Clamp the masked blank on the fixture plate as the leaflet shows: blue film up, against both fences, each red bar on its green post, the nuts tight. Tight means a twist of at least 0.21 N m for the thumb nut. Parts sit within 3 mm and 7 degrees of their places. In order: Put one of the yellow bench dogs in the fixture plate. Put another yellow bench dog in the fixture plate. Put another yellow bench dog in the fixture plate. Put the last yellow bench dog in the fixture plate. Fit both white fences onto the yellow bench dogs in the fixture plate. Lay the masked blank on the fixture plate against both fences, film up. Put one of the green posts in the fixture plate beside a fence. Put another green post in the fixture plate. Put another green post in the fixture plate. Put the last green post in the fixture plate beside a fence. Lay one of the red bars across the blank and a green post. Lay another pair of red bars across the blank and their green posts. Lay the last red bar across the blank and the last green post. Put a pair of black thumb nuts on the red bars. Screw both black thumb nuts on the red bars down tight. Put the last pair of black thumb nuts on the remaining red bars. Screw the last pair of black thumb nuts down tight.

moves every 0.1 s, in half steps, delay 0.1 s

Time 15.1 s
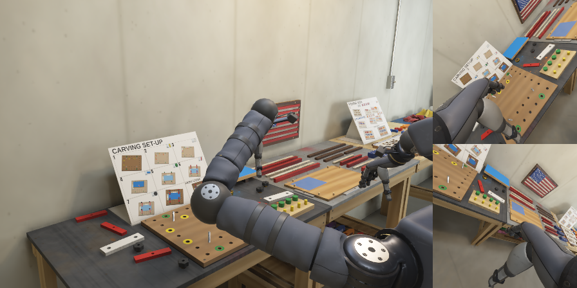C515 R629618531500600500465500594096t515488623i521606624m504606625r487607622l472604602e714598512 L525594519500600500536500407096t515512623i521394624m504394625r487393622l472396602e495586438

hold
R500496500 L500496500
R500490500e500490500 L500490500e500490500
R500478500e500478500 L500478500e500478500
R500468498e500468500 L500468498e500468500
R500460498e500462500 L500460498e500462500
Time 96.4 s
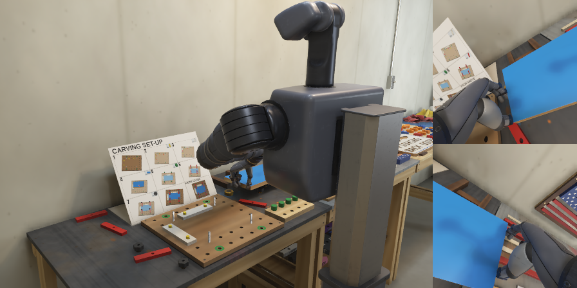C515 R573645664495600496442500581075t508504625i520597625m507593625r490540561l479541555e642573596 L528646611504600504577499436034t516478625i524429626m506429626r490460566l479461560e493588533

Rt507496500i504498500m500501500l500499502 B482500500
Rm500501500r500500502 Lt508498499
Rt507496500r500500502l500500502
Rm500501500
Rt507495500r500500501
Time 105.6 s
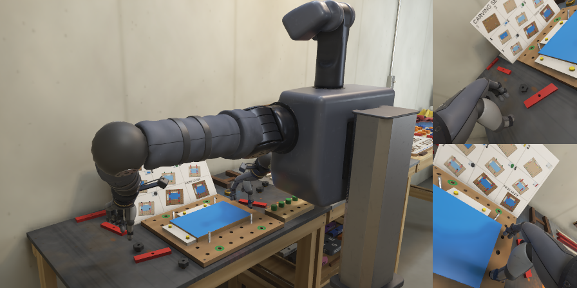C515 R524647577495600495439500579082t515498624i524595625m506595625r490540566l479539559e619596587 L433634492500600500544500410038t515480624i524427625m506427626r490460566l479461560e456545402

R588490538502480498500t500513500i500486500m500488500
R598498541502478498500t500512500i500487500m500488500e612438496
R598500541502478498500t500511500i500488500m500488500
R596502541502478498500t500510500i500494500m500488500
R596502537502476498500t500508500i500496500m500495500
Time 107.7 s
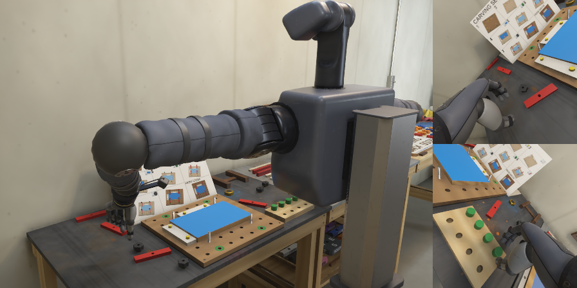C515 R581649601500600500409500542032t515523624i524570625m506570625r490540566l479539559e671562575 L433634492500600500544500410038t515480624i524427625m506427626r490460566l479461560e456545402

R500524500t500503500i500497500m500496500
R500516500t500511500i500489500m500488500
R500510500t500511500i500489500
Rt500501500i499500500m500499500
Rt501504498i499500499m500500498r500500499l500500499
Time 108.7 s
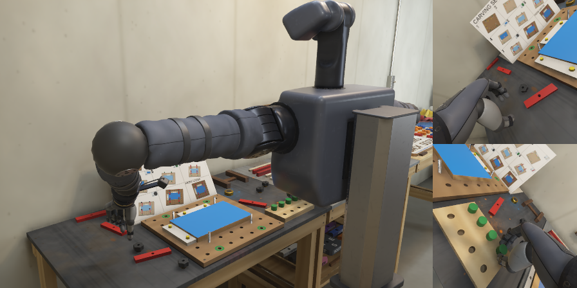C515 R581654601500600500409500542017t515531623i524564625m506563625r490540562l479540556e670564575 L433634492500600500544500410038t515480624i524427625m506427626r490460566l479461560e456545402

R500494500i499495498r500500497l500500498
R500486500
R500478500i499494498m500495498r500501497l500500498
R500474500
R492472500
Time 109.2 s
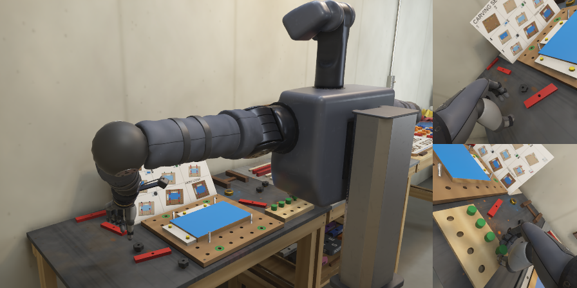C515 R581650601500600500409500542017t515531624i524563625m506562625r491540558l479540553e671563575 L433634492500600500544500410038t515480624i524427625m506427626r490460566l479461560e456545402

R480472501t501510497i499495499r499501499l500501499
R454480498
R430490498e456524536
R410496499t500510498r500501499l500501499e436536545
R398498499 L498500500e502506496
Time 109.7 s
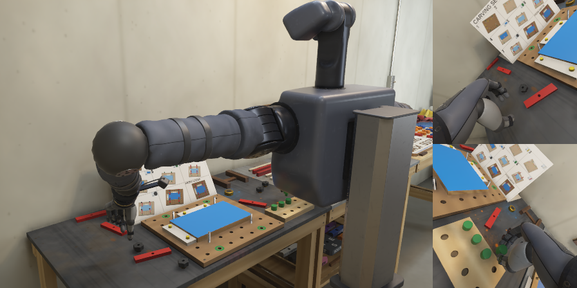C515 R571645600500600500409500542017t515531624i524563625m506562625r490541557l478541552e666565579 L433634492500600500544500410038t515480624i524427625m506427626r490460566l479461560e456545402

R394500497
R394498497
R394498497
R394500497
R394500499
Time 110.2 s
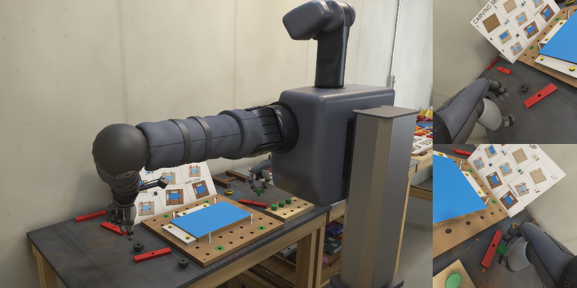C515 R540645600500600499409500542017t515531624i523563625m506562625r490542556l478542551e643577590 L433634492500600500544500410038t515480624i524427625m506427626r490460566l479461560e456546401

R394500497e399520519
R394498497
R394498497
R396500497
R398500497
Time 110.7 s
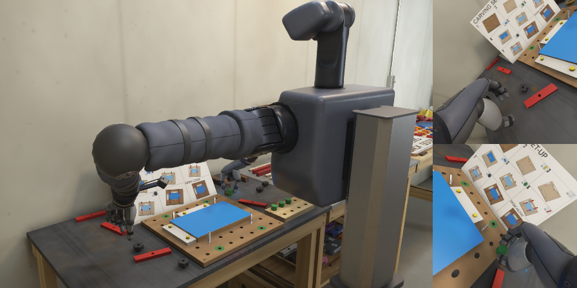C515 R510645599500600499409500542017t515531624i523563625m506562625r490542556l478542551e615583594 L433634492500600500544500410038t515480624i524427625m506427626r490460566l479461560e456546401

R408502499
R422508498
R448516499
R474520499
R492516500
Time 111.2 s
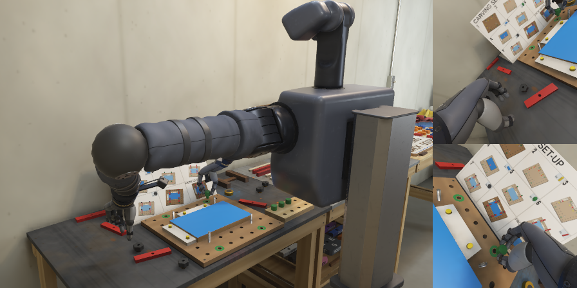C515 R490647599500600499409500542017t515531624i523563625m506562625r490542556l478542551e592586590 L433634492500600500544500410038t515480624i524427625m506427626r490460566l479461560e456546401

R498508500
hold
Rt500510497m501496499r500501500
hold
hold
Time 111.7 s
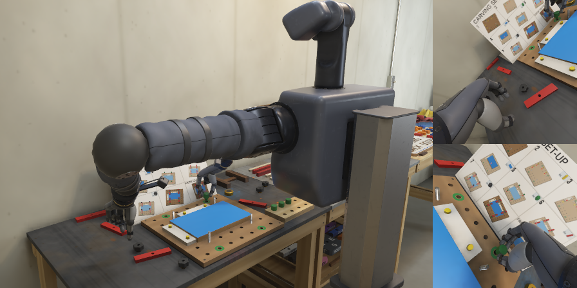C515 R489649598500600500409500542017t515531624i524563625m506562625r490542556l478542551e591587589 L433634492500600500544500410038t515480624i524427625m506427626r490460566l479461560e456546401

R500500500
R502502498498500500500
R502506498
R500508500e498498500
R500512500e498498500
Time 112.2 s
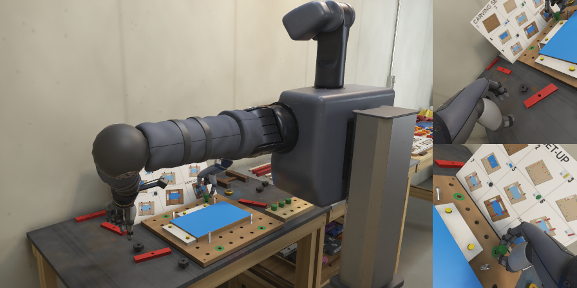C515 R489650598500600499409500542017t515531624i524563625m507563625r490543556l478542551e591587589 L433634492500600500544500410038t515480624i524427625m506427626r490460566l479461560e456546401

R500512500
R500514500
R500514500
hold
hold
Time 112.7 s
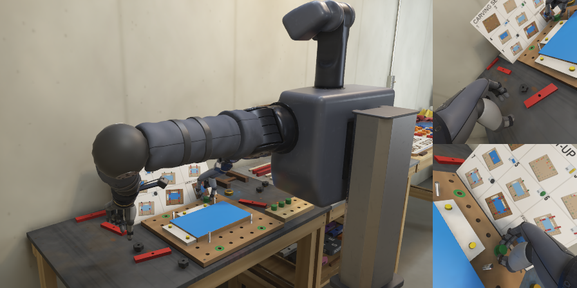C515 R489653598500600499409500542017t515531624i524563625m507562625r490543556l478542551e590588588 L433634492500600500544500410038t515480624i524427625m506427626r490460566l479461560e456546401

hold
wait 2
Rt500505498i500497499m500498499
Rt500499500i500499500m500499500
Rt500499500i500502500m500502500
Rt500498500i500503500m500503500
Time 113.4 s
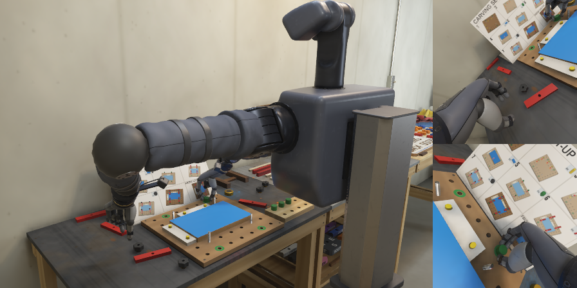C515 R489653598500600499409500542019t515529624i524564625m507563625r490543556l478542551e590588588 L433634492500600500544500410038t515480624i524427625m506427626r490460566l479461560e456546401

Rt500497500i500504500m500504500
Rt500496500i500505500m500506500r500499502l500499501
Ri500503500m500504500r500497503l501497503
Rr500498506l500499504
R500498500l500499503
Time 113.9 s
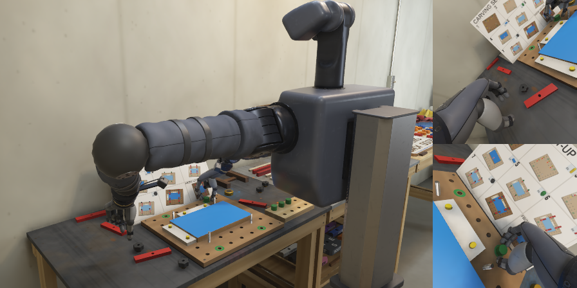C515 R489654598500600499409500542029t514525624i524569625m507569625r490541559l478540553e590588588 L433634492500600500544500410038t515480624i524427625m506427626r490460566l479461560e456546401

Rr500500503l500501504
R500488500r500500502l501499504
R500472500r500500502l501499504
R512462499500498500500r500500502
R532460500500496500500t501499500r500500502
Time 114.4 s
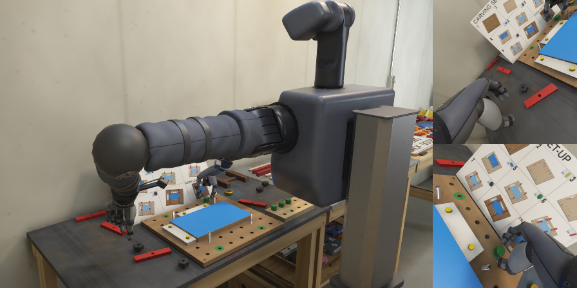C515 R489650598500600499409500542030t514525624i524569625m507569625r490540564l479539559e591587589 L433634492500600500544500410038t515480624i524427625m506427626r490460566l479461560e456546401

R558468497500492500500i500501500r500500502
R584484496500488500500
R600496495498486500500e599484517
R604500493498484500500e601480511
R602500493500484500500e600480503
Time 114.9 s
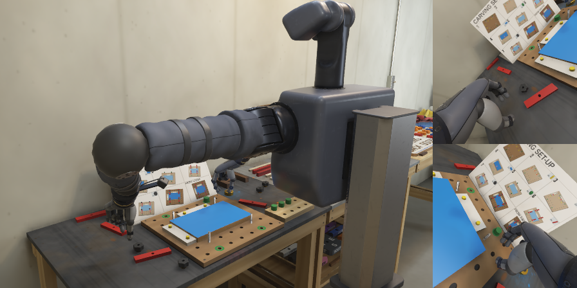C515 R509644597499600499406500533031t515524624i524570625m507569625r490540566l479539560e609583594 L433634492500600500544500410038t515480624i524427625m506427626r490460566l479461560e456546401

R604504493500486498500e598478497
R604502493500486498500
R602500493498484500500
R602502493498484500500
R604502493500486498500
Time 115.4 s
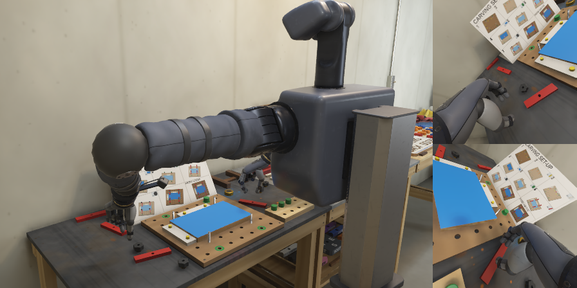C515 R537644596499600500402499519031t515524624i524570625m507569625r490540566l479539560e636576592 L433634492500600500544500410038t515480624i524427625m506427626r490460566l479461560e456546401

R602502495500486498500
R600500495500486500500
R594502493500486500500
R584504494500488500500
R564510497498490500500
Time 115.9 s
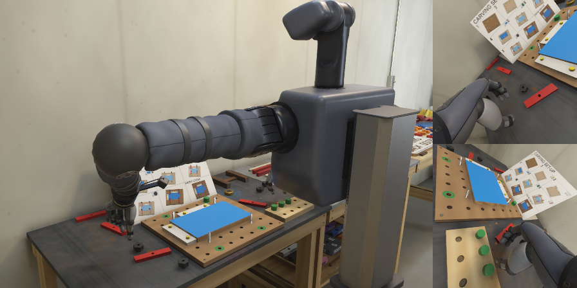C515 R564645594500600501400500506031t515524624i524570625m507569625r490540566l479539560e660567584 L433634492500600500544500410038t515480624i524427625m506427626r490460566l479461560e456546401

R538516498498494498500
R520516499500496498500
R508510502
hold
R500500498
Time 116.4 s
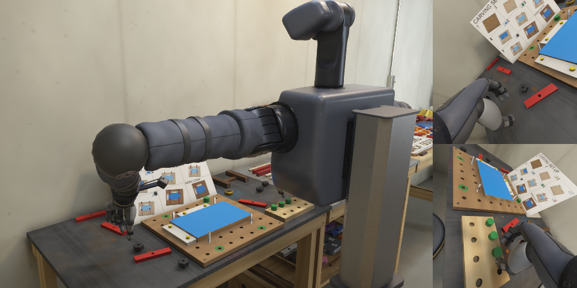C515 R572648594500600500400500502031t515524624i524570625m507569625r490540566l479539560e666564580 L433634492500600500544500410038t515480624i524427625m506427626r490460566l479461560e456546401

hold
hold
hold
R500510500
R500518500
R500524500
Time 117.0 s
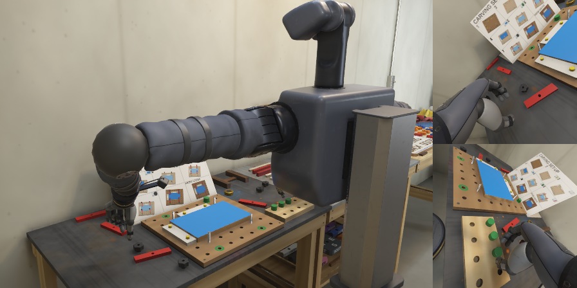C515 R572648593500600500400500502031t515524624i524570625m507569625r490540566l479539560e665564580 L433634492500600500544500410038t515480624i524427625m506427626r490460566l479461560e456546401

R500524502t500504500i500496500m500496500
R500516502t500511500i500488500m500489500
R500510500t500511500
Rt500503499i499499499m499498499
Rt501507498i499499499m499499498r500500498l500501498
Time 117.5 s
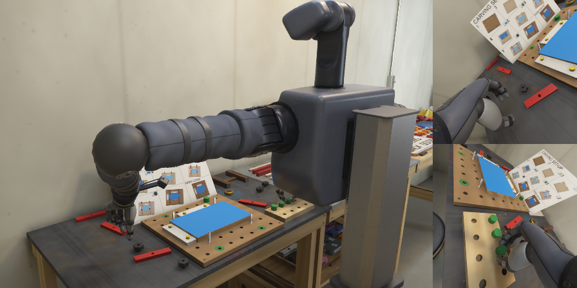C515 R572653594500600500400500502018t515530625i524563626m507562626r490540566l479539560e664566580 L433634492500600500544500410038t515480624i524427625m506427626r490460566l479461560e456546401

Rt501511496i499497498m499497497r500500497l501500497
Rt501510497r500500497l501500497
Ri499494499m500495499r500500497l501500497
Rr500500497
Rr500500497l500500498
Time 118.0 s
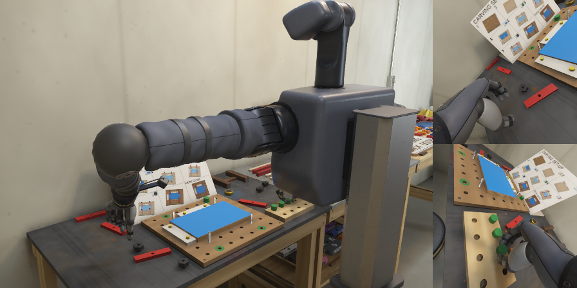C515 R572654593500600500400500502017t515531624i524564625m506562624r490540563l479539556e664566580 L433634492500600500544500410038t515480624i524427625m506427626r490460566l479461560e456546401

R500494500i499495498r500500497l500500498
R502486500
R500478500r500501497l500501498
R500474500
R498468498500498500500
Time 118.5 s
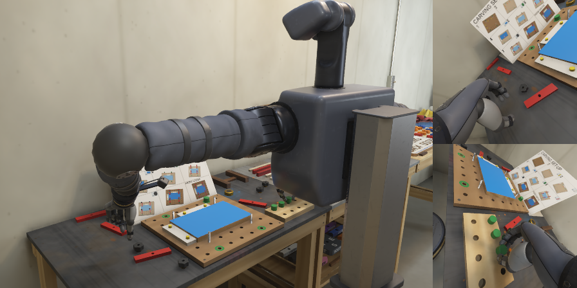C515 R572651593500600500400500502017t515531624i524564625m506562625r491540558l479540553e665565580 L433634492500600500544500410038t515480624i524427625m506427626r490460566l479461560e456546401

R493466490500496500500t500510498r499501499l500501499
R480468471500492500500
R467474452500488500500
R454482432500484500500r500502499l500501499e473510519
R446490421498482500500e461518526
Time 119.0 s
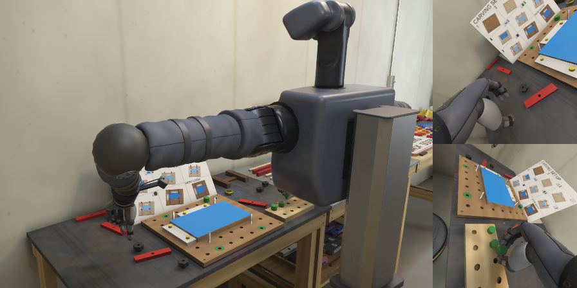C515 R568643587500600500400500496017t515531624i524564625m506562625r490541557l478541552e665564580 L433634492500600500544500410038t515480624i524427625m506427626r490460566l479461560e456546401

R444496415498482500500e453526528
R443500413500482500500
R444500415500482500500
R446500417500482500500
R446504417500482502500
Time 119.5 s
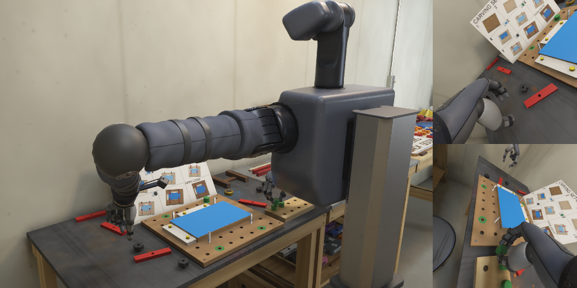C515 R553641565500600500402500479017t515531624i524564625m506562625r490543556l478542551e651572587 L433634492500600500544500410038t515480624i524427625m506427626r490460566l479461560e456546401

R446508419500482502500
R452516428500484500500
R463524442500486500500
R476528463500490500500
R489526483500494500500
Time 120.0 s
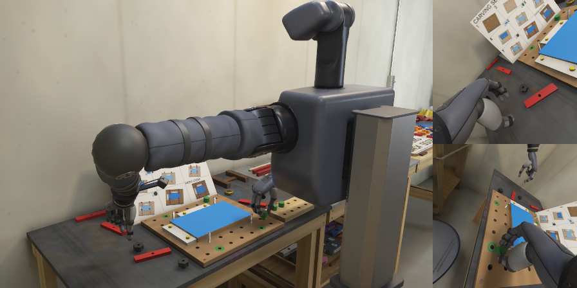C515 R540645544500600500407500464017t515531624i524564625m506562625r490543556l478542551e632584590 L433634492500600500544500410038t515480624i524427625m506427626r490460566l479461560e456546401

R498518494498496500500
hold
hold
R500500500
hold
hold
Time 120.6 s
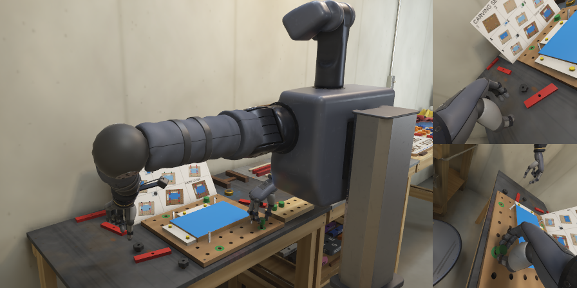C515 R538649542500600499408500461017t515531624i524564625m506562625r490543556l478542551e630587590 L433634492500600500544500410038t515480624i524427625m506427626r490460566l479461560e456546401

R500506500504500502500
R500512500
R502514498502500502500
R500514500e498500500
R500514500502500500500
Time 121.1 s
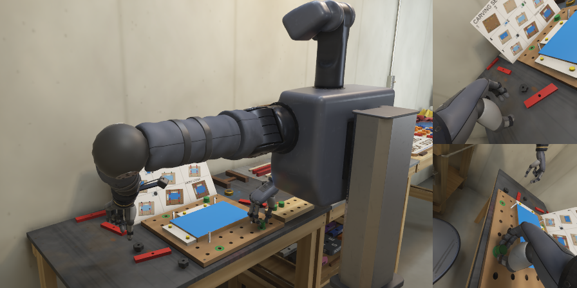C515 R538651542499600501408500461017t515531624i524564625m506562625r490543556l478542551e630588589 L433634492500600500544500410038t515480624i524427625m506427626r490460566l479461560e456546401

R500512502
R502508500
R500504500
hold
hold
Rt500508498i499497499m500497499
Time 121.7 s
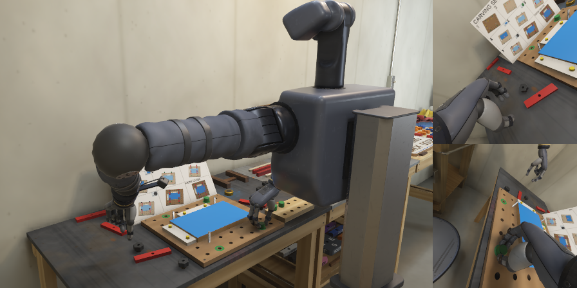C515 R538654542499600502408500461017t515531624i523564625m506562625r490543556l478542551e629589589 L433634492500600500544500410038t515480624i524427625m506427626r490460566l479461560e456546401

Rt500503500i500499500m500499500
R502500500t500499500i500501500m500501500
Rt500498500i500502500m500502500
Rt500497500i500503500m500503500
Rt500496500i500504500m500504500
R500500500t500496500i500504500m500505500r500498504l500498504
Ri500502500r500499504l500499503
Rr500498507l501498506
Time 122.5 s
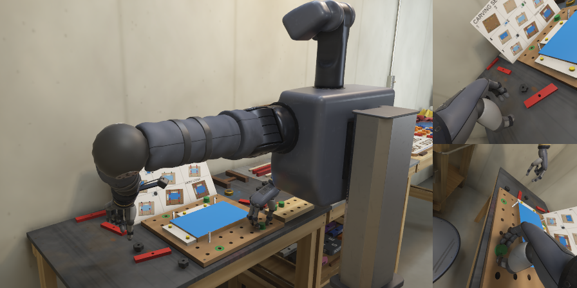C515 R539654542499600502408500461027t514526625i524569625m506567625r490542557l478541552e629589589 L433634492500600500544500410038t515480624i524427625m506427626r490460566l479461560e456546401

Rt501499500r500500504l500500503
Rr500500503l500500503
Rr500500502l500500502
R500494500r500500502
R500480500
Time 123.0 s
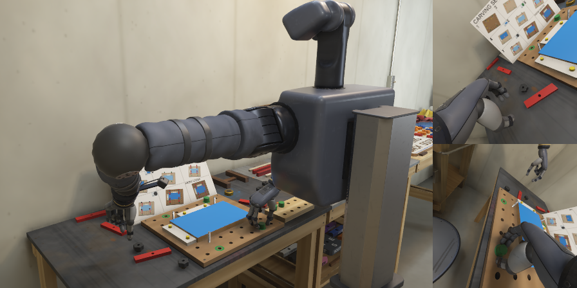C515 R539653542499600502408500461030t515524624i524569625m506569625r490541564l478540558e629589589 L433634492500600500544500410038t515480624i524427625m506427626r490460566l479461560e456546401

R502466504r500499501l501500501
R509462522500504500500r500499501
R520464543498508500500t500499500i500501500m500501500l500499501
R534476568498510500500l500499501
R541490588498512500500
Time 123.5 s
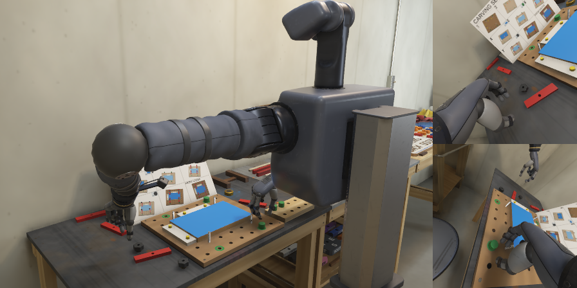C515 R541645549499600502407500464031t515524624i524570625m506570625r490540566l479539559e634583591 L433634492500600500544500410038t515480624i524427625m506427626r490460566l479461560e456546401

R545500596498516498500
R545502594498516498500
R538504584498512500500
R532506570500510500500
R523512549500508500500
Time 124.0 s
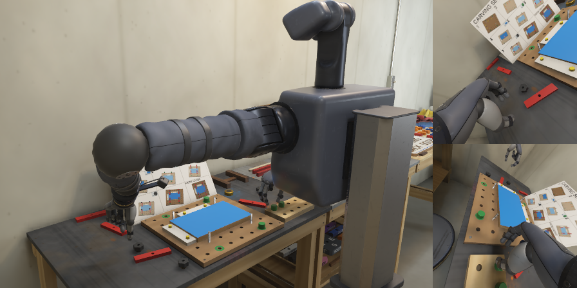C515 R552645571500600500403500475032t515524624i524570625m506570625r490540566l479539560e650571588 L433634492500600500544500410038t515480624i524427625m506427626r490460566l479461560e456546401

R514516529500506500500
R507514514
R502506504
hold
R500500500
hold
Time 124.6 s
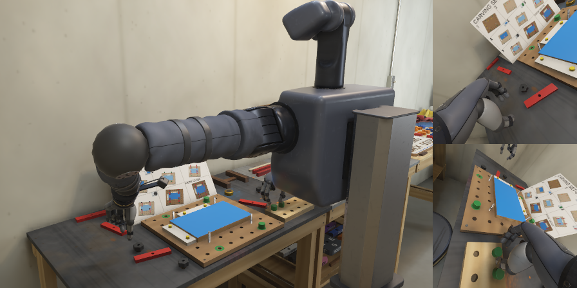C515 R555648579500600500402500480032t515524624i524570625m506570625r490540566l479539560e653570587 L433634492500600500544500410038t515480624i524427625m506427626r490460566l479461560e456546401

R502500500500502500500
hold
R500500500
hold
R500508500
R500518500
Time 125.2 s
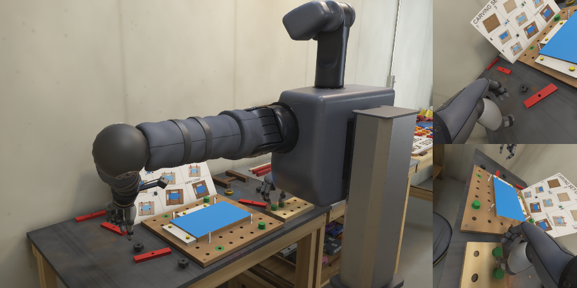C515 R555648579500600500402500481032t515524624i524570625m506570625r490540566l479539560e653570587 L433634492500600500544500410038t515480624i524427625m506427626r490460566l479461560e456546401

R500524500
R500524500t500505500i500497500m500496500
R500518500t500512500i500489500m500488500
R500510500i500489500
Rt500502499i500499500m500499499
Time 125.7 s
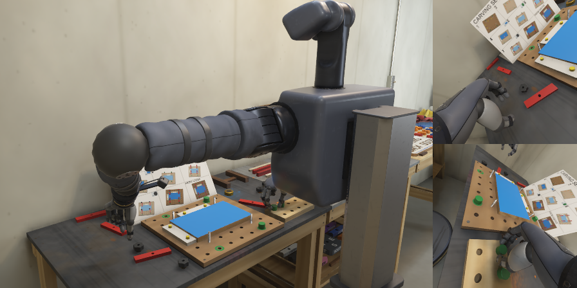C515 R555653579500600500402500481019t515530625i524564625m506563626r490540566l479539560e651573587 L433634492500600500544500410038t515480624i524427625m506427626r490460566l479461560e456546401

Rt501506497i499500499m500500498r500500499l500500499
Rt501511496i499498498m500498497r500500497l501500497
Rm500496498
Ri499495499m500495499r500500497l501501497
Rr500500497l501501497
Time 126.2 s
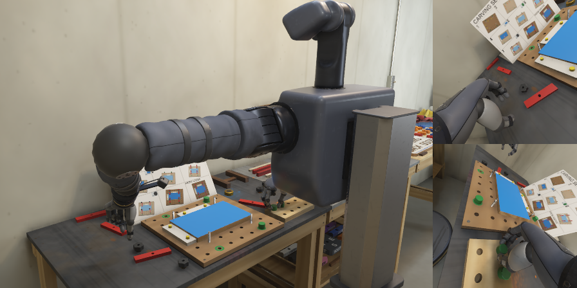C515 R555654579500600500402500481018t515532623i524565625m506564624r490540563l479539557e651573587 L433634492500600500544500410038t515480624i524427625m506427626r490460566l479461560e456546401

hold
R500494500r500500497l500500498
R500486500
R500478500r500501497l500500498e502484504
R500472500
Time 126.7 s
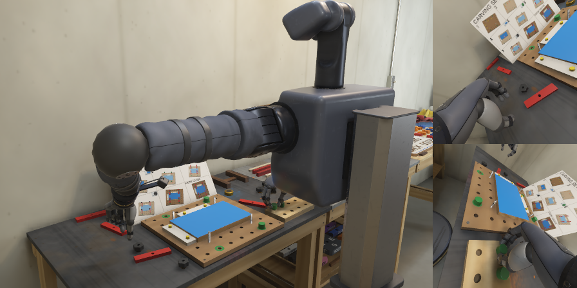C515 R555652579500600500402500481017t515532624i523565625m506563625r490540559l479540554e652572587 L433634492500600500544500410038t515480624i524427625m506427626r490460566l479461560e456546401

R498466498
R494462492500498498500r499501499l500501499
R481460473500496500500
R463460450500494500500
R446470433500494500500r500501499l500501499
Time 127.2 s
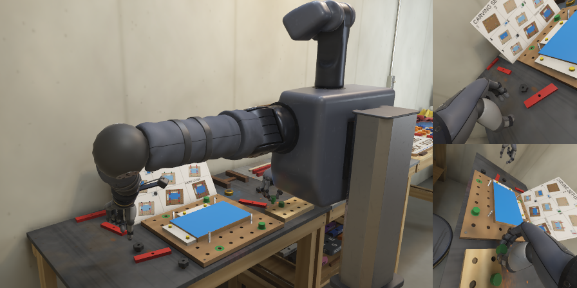C515 R552642574500600500402500479017t515532624i523565625m506563625r490541557l478541552e652569588 L433634492500600500544500410038t515480624i524427625m506427626r490460566l479461560e456546401

R436480421500494500500
R432490415500494500500
R432496415500492500500
R433498413500492500500e402540511
R434498415500494500500
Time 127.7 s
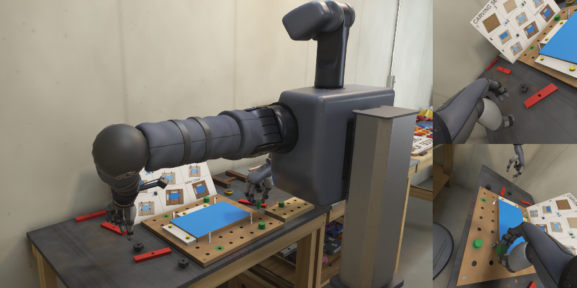C515 R535638553500600500404500472017t515532624i523565625m506563625r490542556l478542551e633578593 L433634492500600500544500410038t515480624i524427625m506427626r490460566l479461560e456546401

R434500415500494500500
R433500413500492500500
R433500413500492502500
R434504415500494502500
R434510415500494500500e400530463
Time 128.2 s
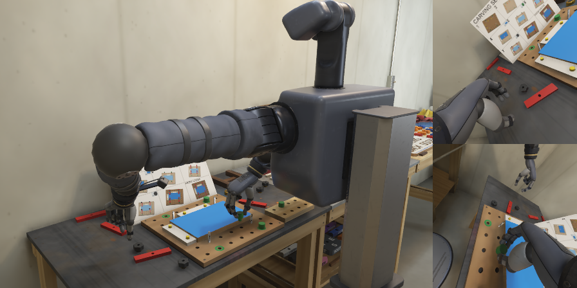C515 R516638529500600500406500466017t515532624i523565625m506563625r490542556l478542551e604589590 L433634492500600500544500410038t515480624i524427625m506427626r490460566l479461560e456546401

R436516419500494500500e406524457
R446528429500494502500e426526456
R457536444500494502500e448528459
R474538467e474524469
R489532487
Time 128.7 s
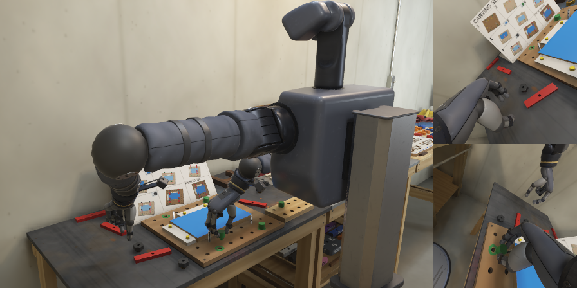C515 R502645510500600500408501461017t515532624i523565625m506563625r490542556l478542551e581597578 L433634492500600500544500410038t515480624i524427625m506427626r490460566l479461560e456546401

R500520496498498500500t500508498r500501500
R502510500
R500502500500500502500
hold
R500500500
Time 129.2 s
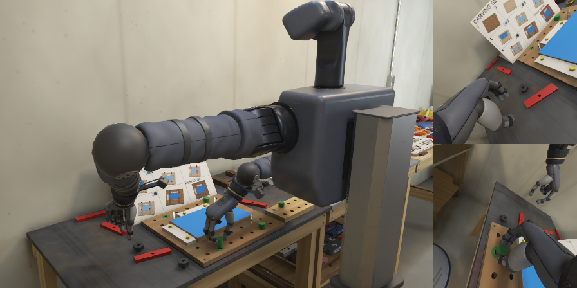C515 R501649509500600500408500460018t515531624i523564625m506563625r490543556l478542551e580599576 L433634492500600500544500410038t515480624i524427625m506427626r490460566l479461560e456546401

hold
hold
R502506502498500504500
R504512502496500506500
R504514500496500504500
R500514500
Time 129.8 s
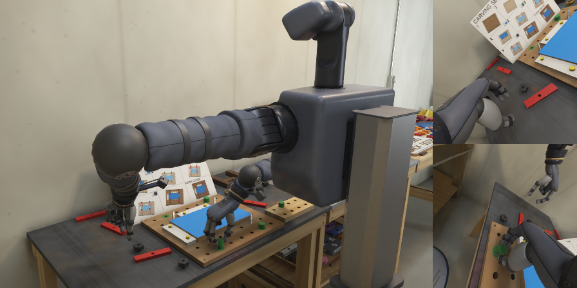C515 R501650509497600499408497461018t515531624i523564625m506563625r490543556l478542551e582601576 L433634492500600500544500410038t515480624i524427625m506427626r490460566l479461560e456546401

R500514500
R500512500
R500508500
hold
hold
